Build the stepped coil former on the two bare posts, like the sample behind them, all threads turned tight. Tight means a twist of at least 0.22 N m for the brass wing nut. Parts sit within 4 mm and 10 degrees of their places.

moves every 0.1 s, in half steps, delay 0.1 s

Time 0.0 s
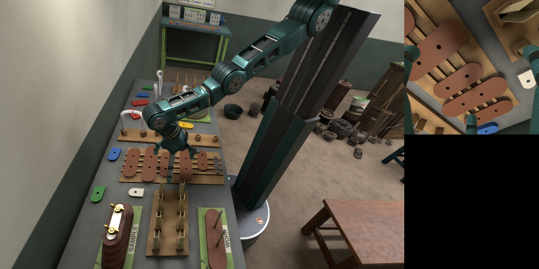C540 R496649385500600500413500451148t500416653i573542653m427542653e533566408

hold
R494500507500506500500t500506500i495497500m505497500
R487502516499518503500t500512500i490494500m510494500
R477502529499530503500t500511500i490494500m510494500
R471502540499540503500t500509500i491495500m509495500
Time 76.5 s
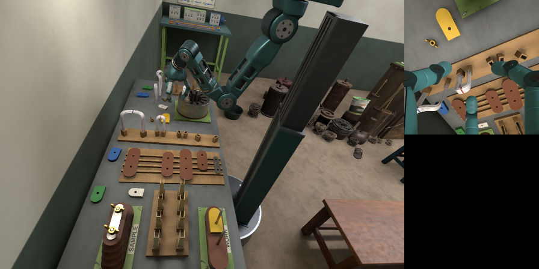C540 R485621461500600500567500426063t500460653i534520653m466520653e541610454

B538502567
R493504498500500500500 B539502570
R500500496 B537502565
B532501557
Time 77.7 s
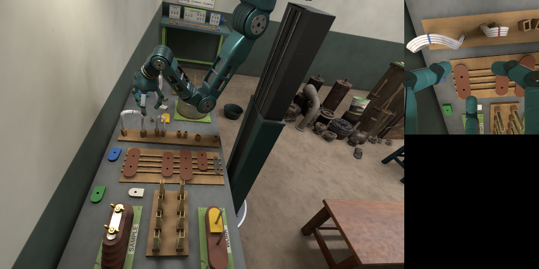C540 R462622432500600500586500449063t500460653i534520653m466520653e520610442

hold
hold
hold
R505496524500502500500
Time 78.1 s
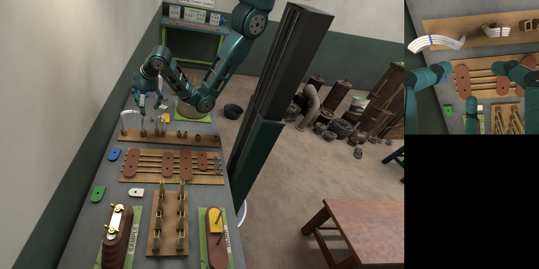C540 R461622432500600500586500449063t500460653i534520653m466520653e520610443

R509496550500506500500
R516506578500512500500
R519518598500516500500
R523526607500520500500
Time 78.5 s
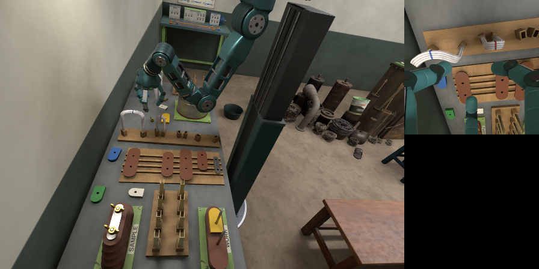C540 R463623444500600500583500444063t500460653i534520653m466520653e524612449

R522530605500522500500
R520538600502522499500
R519548596502522499500
R517564588502524499500
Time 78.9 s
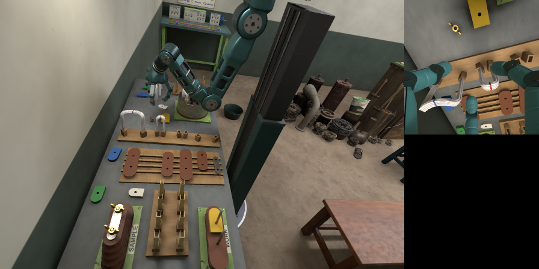C540 R468630467500600499573499431063t500460653i534520653m466520653e532615456

R517576575503522501500
R514588557503520501500
R509594539501518502500
R504582522501512502500
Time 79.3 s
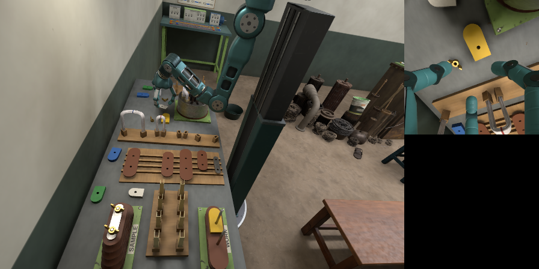C540 R471647482500600499561499421063t500460653i534520653m466520653e542616456

R501558508503506501500
R498530501
R499510498
R500500500500500500500
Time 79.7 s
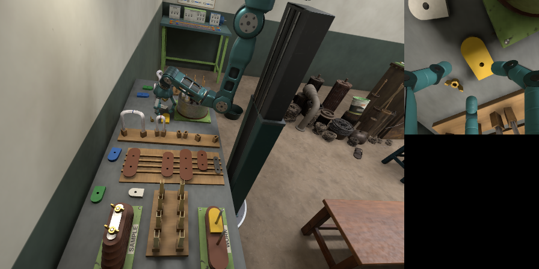C540 R471658484500600500557500418063t500460653i534520653m466520653e544616456

hold
Rt500505500i505503500m504498500
hold
Rt500505500i506503500
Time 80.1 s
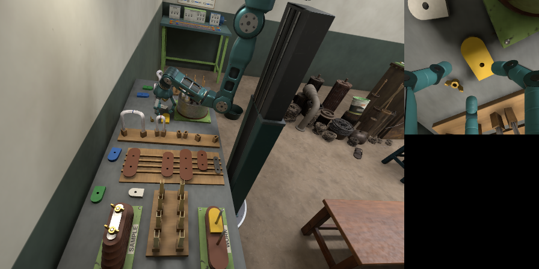C540 R471658484500600500557500418061t500463653i536521653m467519653e544616456

Rt500505500i505503500m503498500
Rt500505500i505503500m503498500
Rt500505500i505503500m503498500
Rt500505500i505503500m503498500
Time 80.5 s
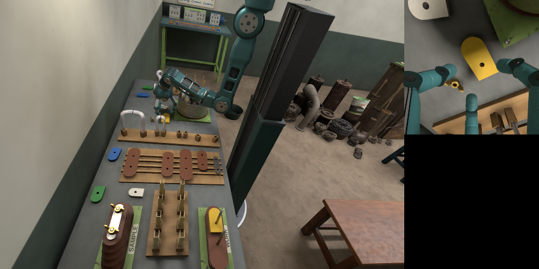C540 R471658484500600500557500418059t500469653i543525653m471517653e544616456

Rt500503500m504498500
Rm504498500
hold
hold
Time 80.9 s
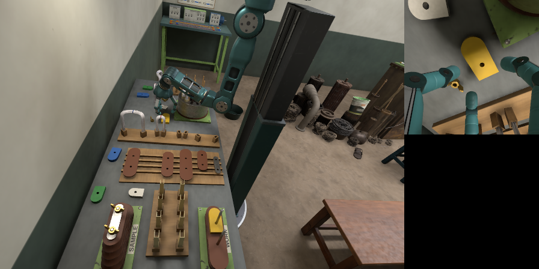C540 R471658484500600500557500418056t500473653i546527653m475514653e544616456

R498530501
R497556499
R499554498
R500536500500502500500
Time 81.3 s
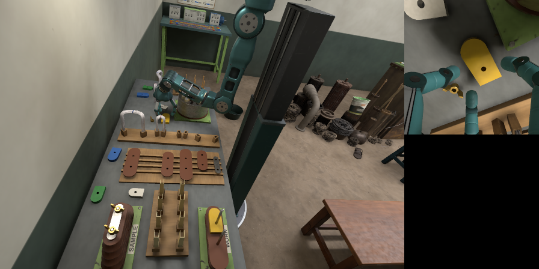C540 R471665484500600500557500418056t500473653i547527653m476514653e545616456

R500524500
R500518500
R502510499
hold
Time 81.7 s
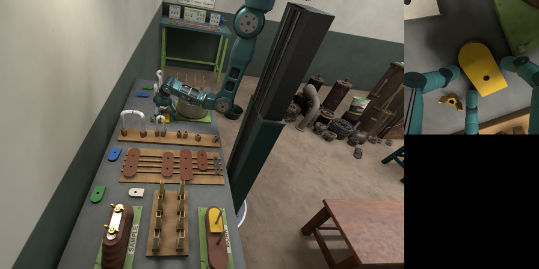C540 R471670484500600500557500418056t500473653i547527653m476514653e545616456

R500500500
hold
Ri492495500
hold
Ri492495500
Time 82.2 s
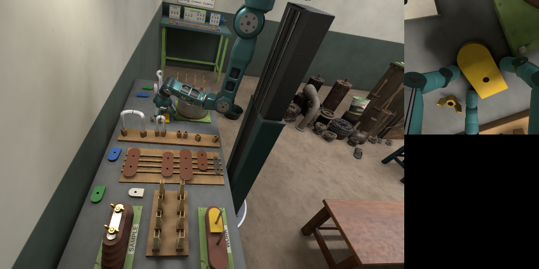C540 R471670484500600500557500418052t500473653i541524653m476514653e545616456

Ri493496500
Ri493496500
Ri492496499
Ri492495499
hold
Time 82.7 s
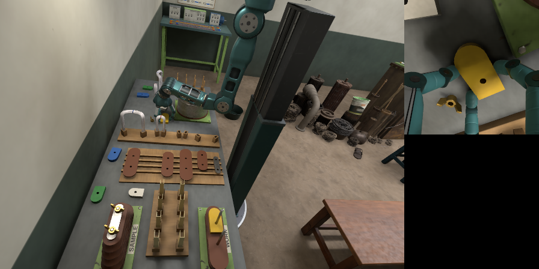C540 R471670484500600500557500418049t500472653i537521653m476514653e545616456

Rt500501499m501499499
Rt500502499i493496498m502499499
hold
hold
R495474493494504502500
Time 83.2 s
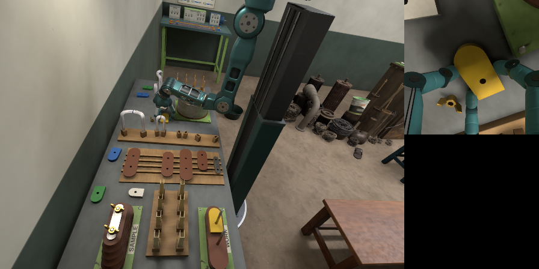C540 R471670484500600500557500418048t500472652i536521653m476514652e545616456

R488444485486512508500
R476416473474522515500
R469402459464532518500
R465394449459536521500
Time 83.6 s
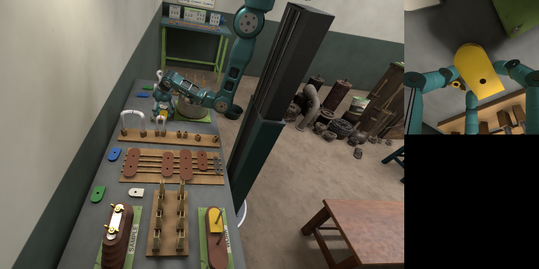C540 R467657479491599487547492412048t500472652i537521653m476514652e541616457

R465394445455538522500
R469398437451540522500
R473406431451542522500
R481418424450544520500
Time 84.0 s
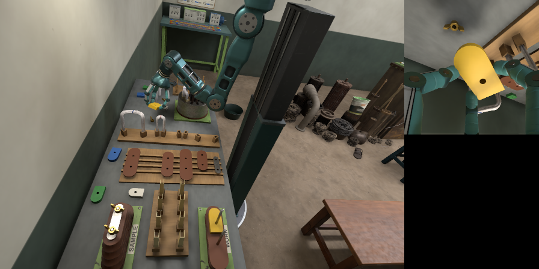C540 R460635465468586461523467408048t500472652i536521653m476514652e535615458

R487430417449544518500
R498448408449544514500
R508464400450546509500
R518478394449548503500
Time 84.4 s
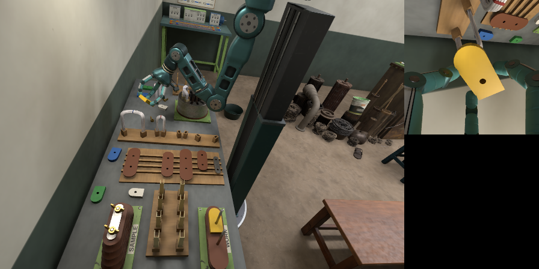C540 R457620447443564449500438422048t500472652i536521653m476514652e541616456

R528490390449548496500
R537502387451548489500
R545508385453546484500
R553514384455546479500
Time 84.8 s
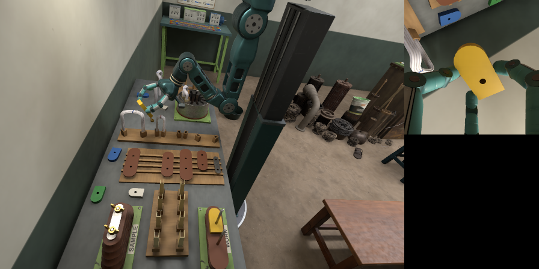C540 R463618423427549452474415453048t500472652i536521653m476514652e551616456

R558518385458544476500
R561520388464542473500
R564518391467540472500
R566516390469538469500
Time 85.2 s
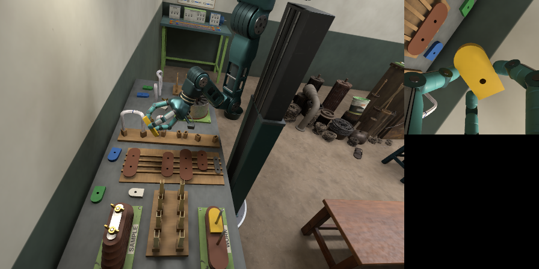C540 R476622399421550464449414491048t500472652i536521653m476514652e549616456

R569516391472538466500
R571514392477538464500
R574512393481536462500
R575508395485536461500
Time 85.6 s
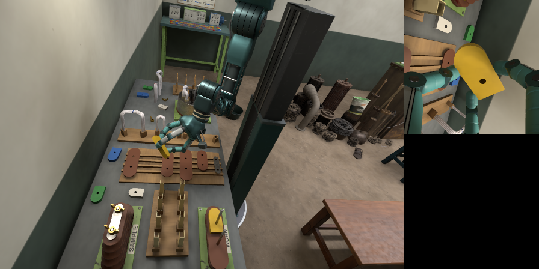C540 R491625377426563476432430524048t500472652i536521653m476514652e543615442

R575506397486536460500
R577506396490536459500
R580506397492534458500
R579506400493534455500
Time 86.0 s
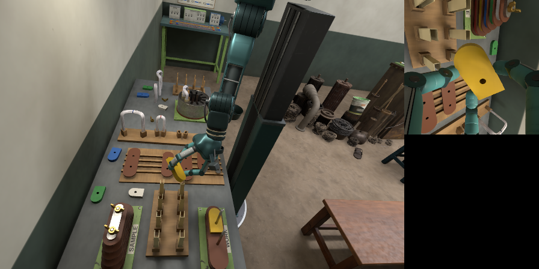C540 R508627356443581488425454548048t500472652i536521653m476514652e541609421

R579506402493534455500
R580508404496532457500
R580510404496532457500
R579514406496532457500
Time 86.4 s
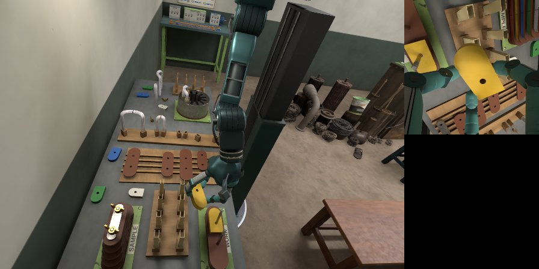C540 R527629335469595498429479567048t500472652i536521653m476514652e541600405

R576516410496532458500
R562516428498526467500
R541512452497518477500
R520506475497510488500
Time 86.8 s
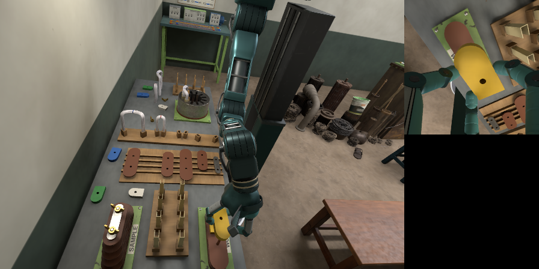C540 R543633319495600501442496581048t500472652i536521653m476514652e542592395

hold
hold
hold
hold
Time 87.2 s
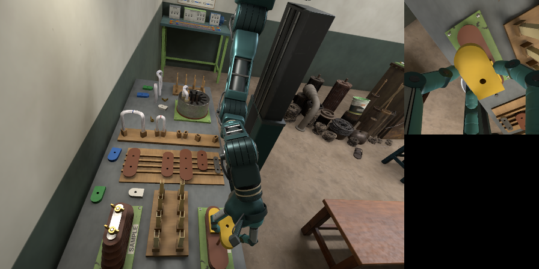C540 R544633317499600500444499583048t500472652i536521653m476514652e542591395

hold
R497500499
hold
hold
R500500500
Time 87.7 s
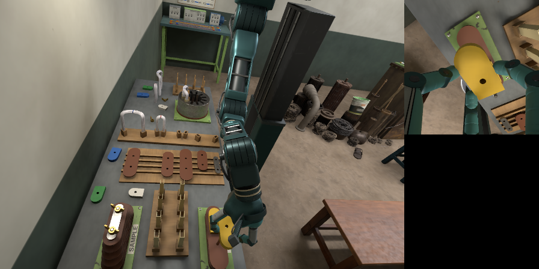C540 R544633317499600500444499583048t500472652i536521653m476514652e542591395

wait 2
R500504500499500498500
R500510500
R500512500499500498500
R500512500
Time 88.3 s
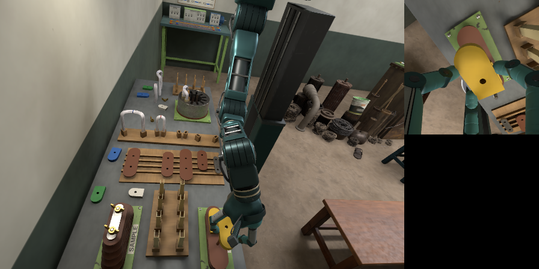C540 R544635317500600500444500583048t500472652i536521653m476514652e541592395

R501512502
R501510502
R500504500
hold
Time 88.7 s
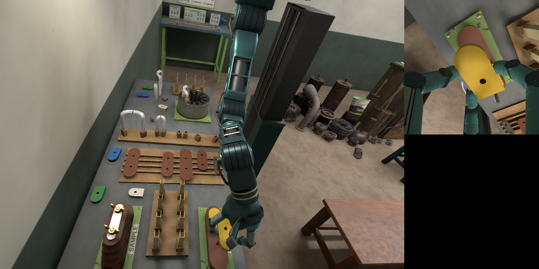C540 R544637317500600500444500583048t500472652i536521653m476514652e541592396

hold
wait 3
R501498502
hold
hold
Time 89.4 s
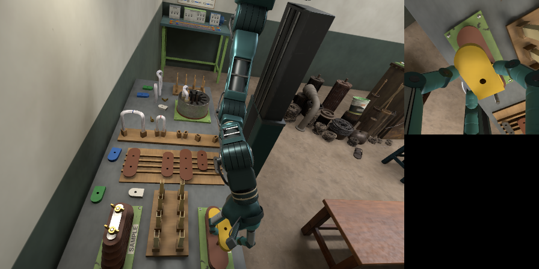C540 R544637317500600500444500583048t500472652i536521653m476514652e541592396

hold
R500510500
R500518500
R500520500
R500518500
